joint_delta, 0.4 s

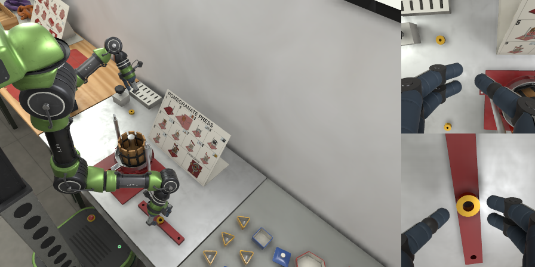R joints 39 -12 90 -22 -107 -39, 249 -401 57, 7 0 -100, 100 -2 7, 44, tips 0 -31 146, 12 30 146, -12 30 147. L joints -11 13 102 -144 102 -81, 552 81 297, 18 6 -98, -16 -98 -9, 14, tips 0 16 145, 12 -15 147, -12 -14 146. Torso joints 825. Base. Camera -143 -861 1291, 53 39 -75, 65 -76 6

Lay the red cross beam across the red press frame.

R500523412506562525501t500500500i500500500m500501500 L500500500500500500501t500500500i500500500m500501500 B500500500
